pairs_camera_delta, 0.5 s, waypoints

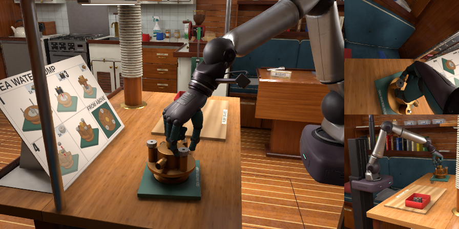R 29 80 678, 1 93 37, -81 22 -54, 18, tips 16 24 124, 15 70 126, 7 43 74, -10 40 66, -21 40 59. Base. Camera 432, 1 -93 -36

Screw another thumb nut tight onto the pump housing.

position x=-2 y=-1 z=-1 rotation rx=-0.7 ry=-61.3 rz=-23.5 grip=-1 thumb thumb_x=+0 thumb_y=-1 thumb_z=+0 index index_x=+0 index_y=+0 index_z=+0 middle middle_x=+0 middle_y=+0 middle_z=+0 ring ring_x=+0 ring_y=-1 ring_z=-1 little little_x=+0 little_y=-1 little_z=+1 | base forward=+0 left=+0 turn_left=+0.0
